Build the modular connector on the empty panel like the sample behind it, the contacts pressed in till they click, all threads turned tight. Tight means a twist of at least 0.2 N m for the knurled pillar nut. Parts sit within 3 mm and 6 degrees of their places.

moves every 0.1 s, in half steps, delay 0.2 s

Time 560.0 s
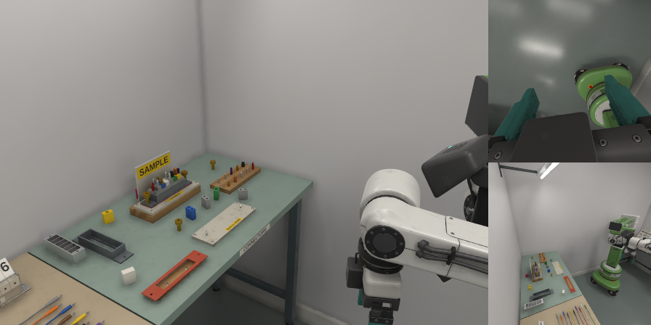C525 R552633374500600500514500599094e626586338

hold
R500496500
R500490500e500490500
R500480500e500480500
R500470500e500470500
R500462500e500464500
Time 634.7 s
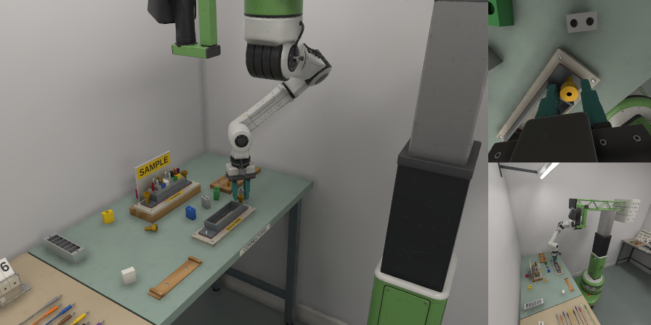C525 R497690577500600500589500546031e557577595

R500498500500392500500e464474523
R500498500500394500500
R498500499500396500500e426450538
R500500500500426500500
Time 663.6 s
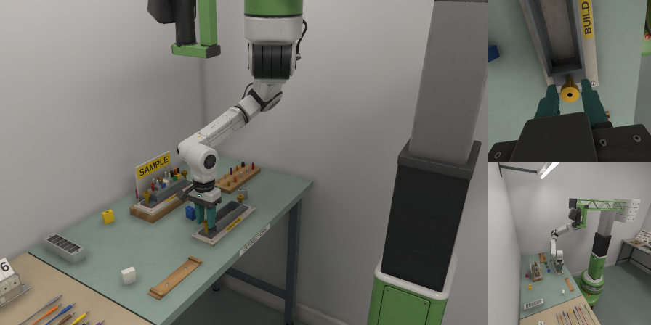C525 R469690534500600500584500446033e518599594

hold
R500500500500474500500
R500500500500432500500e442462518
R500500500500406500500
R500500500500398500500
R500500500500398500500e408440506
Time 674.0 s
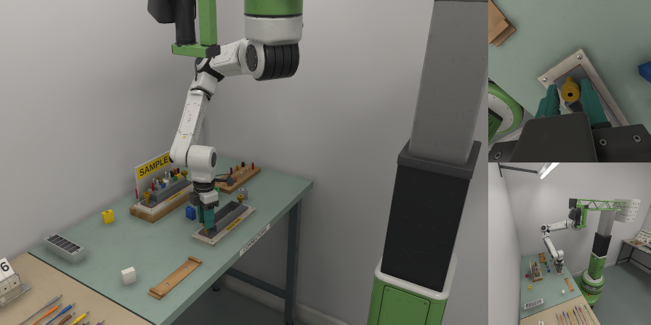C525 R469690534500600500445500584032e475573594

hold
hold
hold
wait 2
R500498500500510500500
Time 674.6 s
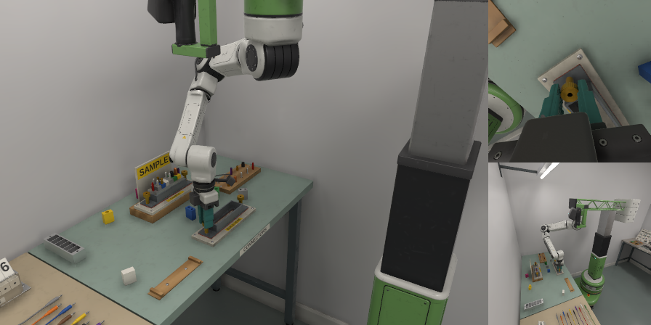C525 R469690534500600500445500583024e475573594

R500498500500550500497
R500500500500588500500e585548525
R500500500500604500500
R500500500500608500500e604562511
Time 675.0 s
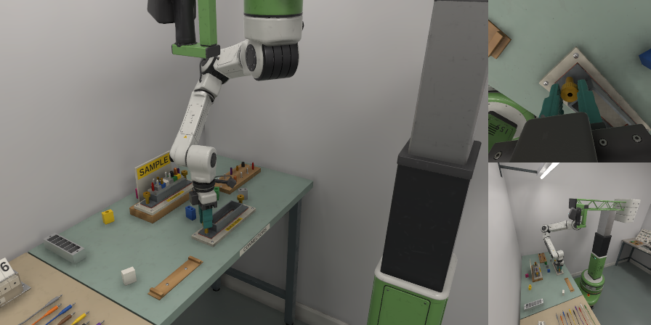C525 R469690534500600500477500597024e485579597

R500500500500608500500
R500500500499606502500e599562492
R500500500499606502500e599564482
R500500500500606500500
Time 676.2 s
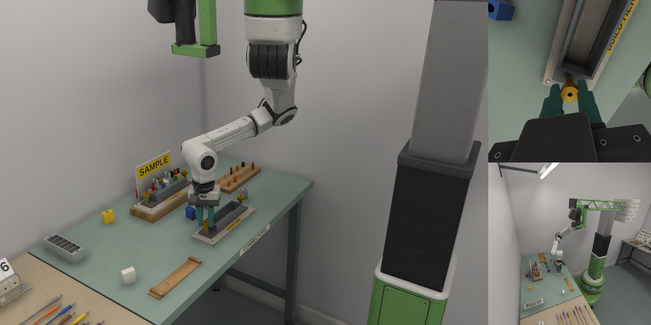C525 R469690534500600500599500489024e531610585

R500498500500568500500e542538454
R501498498500592500500
R501498498500604500500e554550426
R500498500500600500500
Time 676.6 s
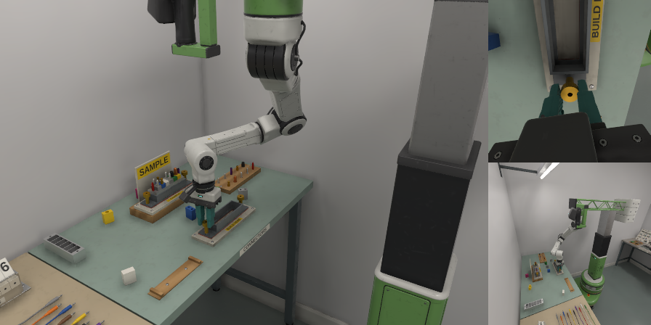C525 R469690534500600500582500443024e540618576

R500498500500574500500
R500498500499548502500
R500498500499538502500e505502494
R500498500500536500500
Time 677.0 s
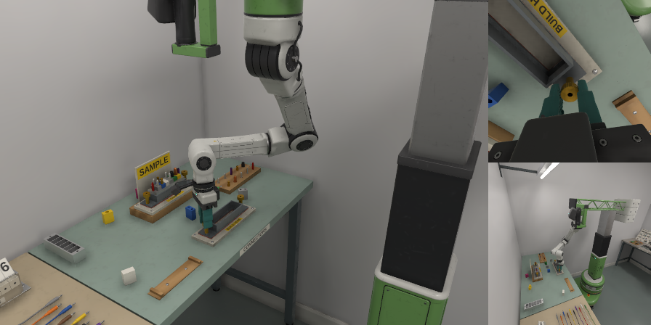C525 R469690534500600500538500407024e547624565

R500498500500534500500e500500500
R500498500500540500500e499500502
R500498500500568500500e500502497
R500498500500594500500e500500500
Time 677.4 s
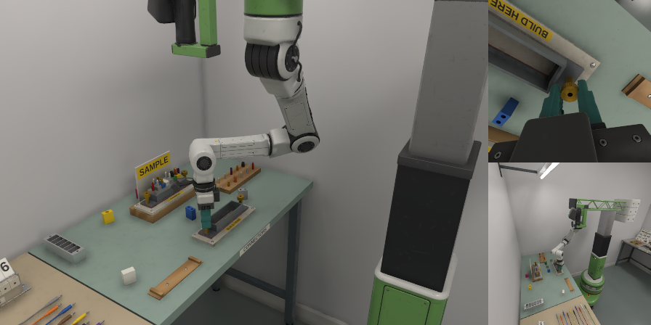C525 R469690534500600500510500400024e547625565

R500498500500604500500e498498503
R500498500500606500500e500500500
R500498500500608500500e502502494
R500498500500608500500e503504493
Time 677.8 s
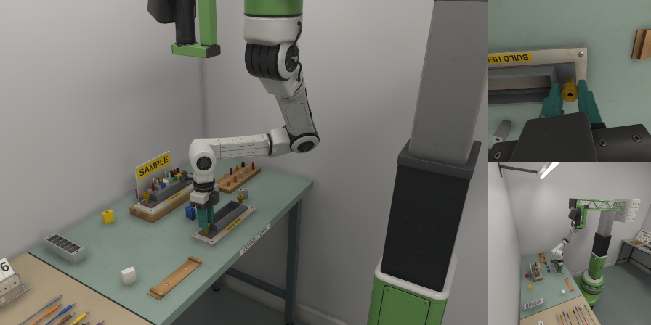C525 R469690534500600500440500420024e547625565

R500498500500608500500e499500502
R500498500500608500500e499498504
R500498500500608500500e501500498
R500498500500608500500e502502497
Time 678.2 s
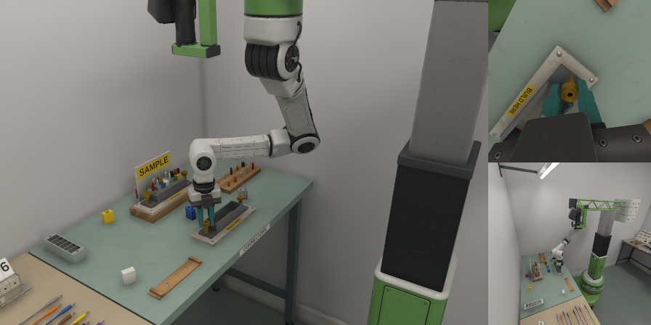C525 R469690534500600500401500488024e547625564

R500498500500606500500e500500500
R500498500500606500500
R500498500500608500500
R500498500500598500500
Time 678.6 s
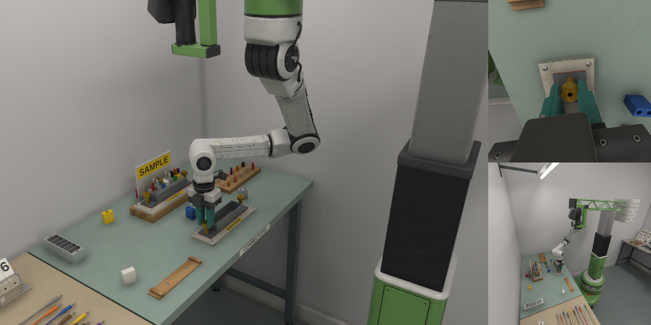C525 R469690534500600500422500563024e548626561

R500498500500558500500
hold
R500498500500502500500
hold
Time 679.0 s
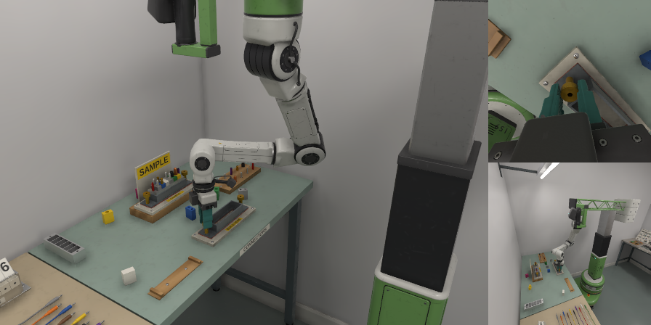C525 R469690534500600500459500591024e551630552

R500498500500500500508
hold
hold
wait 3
R500500500500490500500
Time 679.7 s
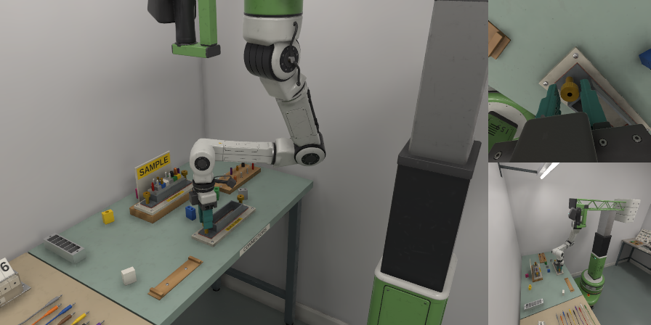C525 R469690534500600500459500591032e551630552

R501500498500450500500e492486532
R501500498500412500500
R500498500500396500500
R499498502500394500500e466460578
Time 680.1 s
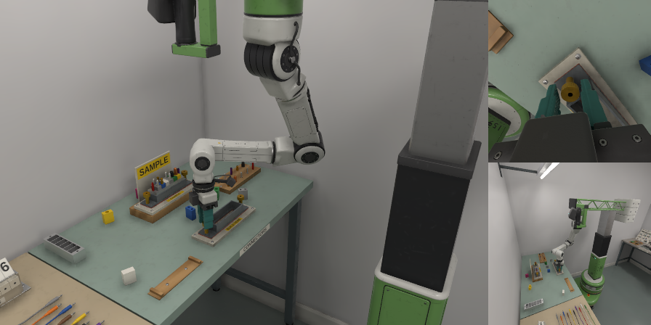C525 R469690534500600500438500578032e549627560

R500500503500394500500
R500500500500394500500
R500500500500392500500e447448573
R500500500499392502500
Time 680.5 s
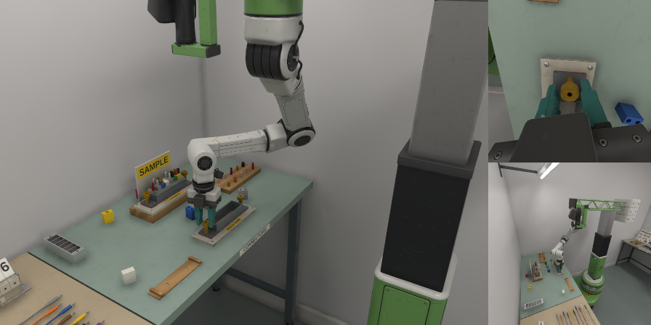C525 R469690534500600500400500510032e539617577

R501498498500394500500
R500498500500394500500
R500500500498394499500e424440547
R502500501498394499500
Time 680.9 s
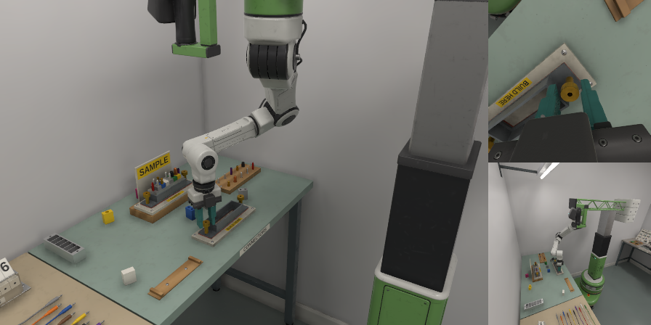C525 R469690534500600500424500435032e524605590

R500500500500394500500
R500498500500394500500
R500498500500394500500
R501498498500394500500
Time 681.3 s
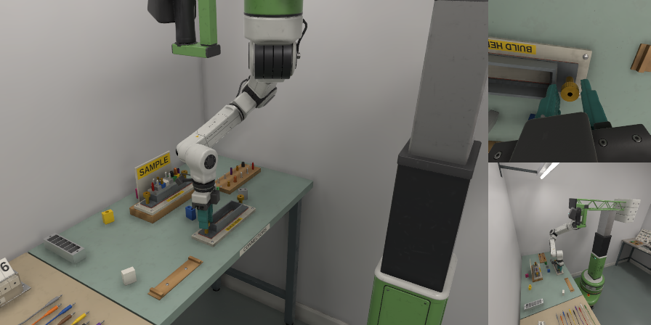C525 R469690534500600500495500400032e505591597

R501500498498394499500
R500500500498394499500e425454491
R499498502500394500500e462478493
R500498500500394500500e488492498
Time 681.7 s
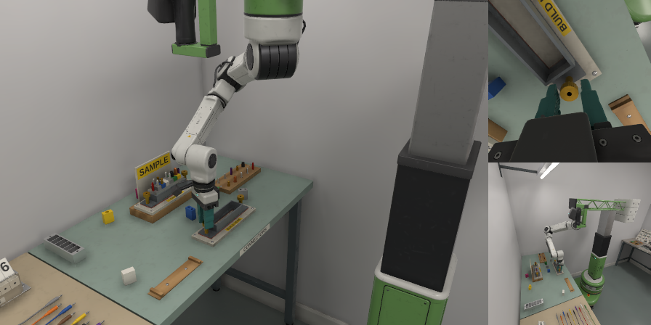C525 R469690534500600500568500427032e486579597

R501500498500394500500e500500500
R500500500500394500500e500500500
R502500501500392500500e493498497
R500500500500392500500e496498499
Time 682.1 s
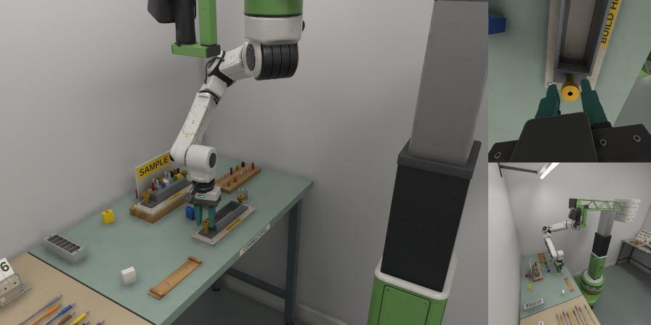C525 R469690534500600500600500498032e484578596

R500498500500392500500e497496500
R500498500500394500500e497496500
R500500500500394500500e500500500
R500500500501392498500e498502499
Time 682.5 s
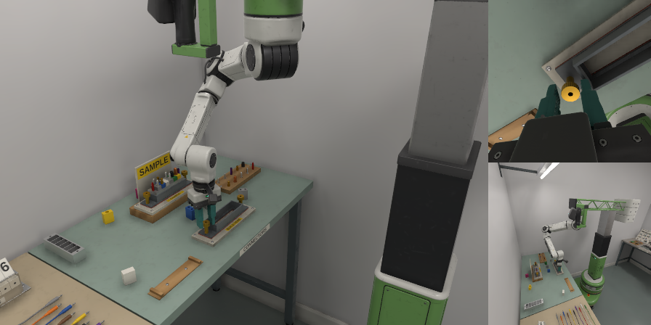C525 R469690534500600500571500571032e483578596

R500500500501392498500e502502501
R500500500500394500500e500500500
R502500501500394500500e496496499
R501498498500402500500e469482491
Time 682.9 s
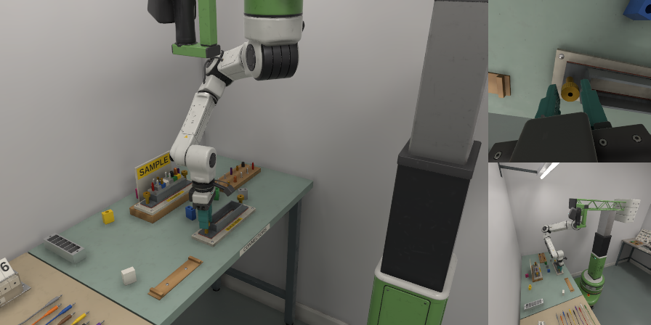C525 R469690534500600500498500600032e483578596

R500498500500442500500
R498500499500480500500
hold
hold
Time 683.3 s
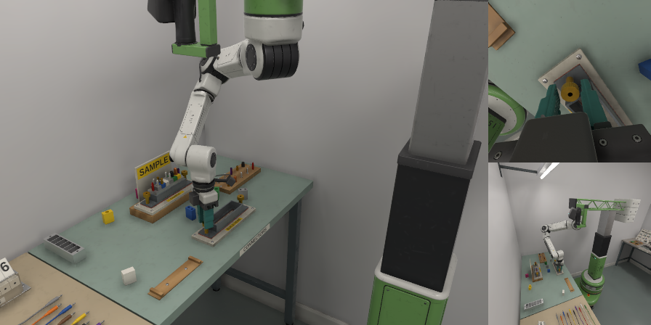C525 R469690534500600500445500584032e478575595

R502498501500502500490
hold
R500500500500500500500
hold
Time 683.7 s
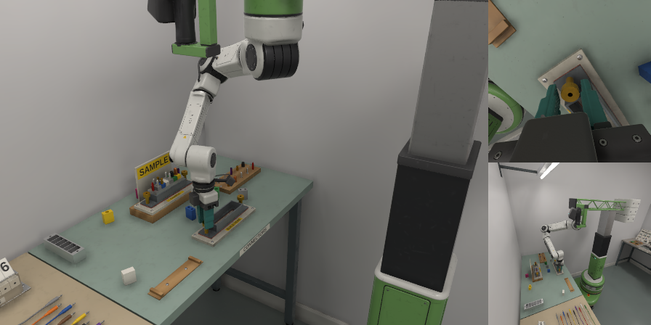C525 R469690534500600500445500584032e478575595

hold
hold
R500498500500510500500
R500500500500548500496
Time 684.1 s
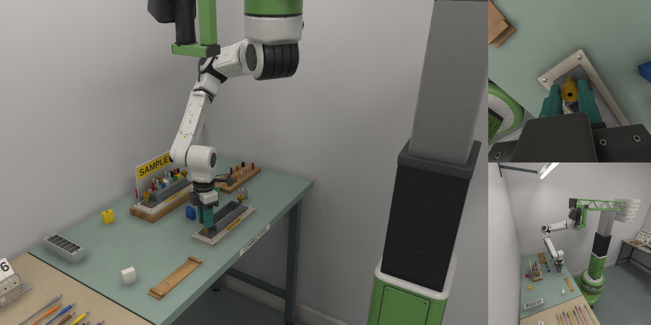C525 R469690534500600500445500584024e478575595

R500500500500588500500e588550522
R500500500500604500500
R500500500500608500500e605562507
R501500498499608502500
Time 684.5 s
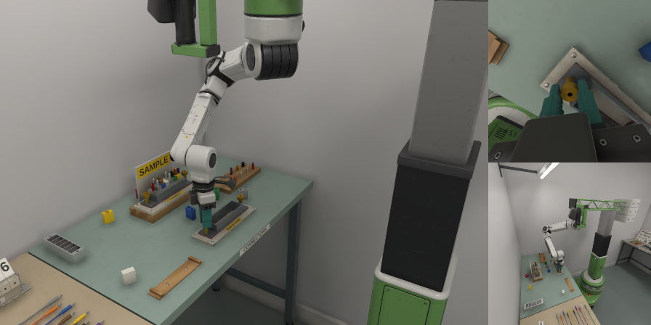C525 R469690534500600501487499599024e493584598

R501500498499606502500e600564487
R501500498500606500500
R501498498500606500500e592564468
R501498498499606502500
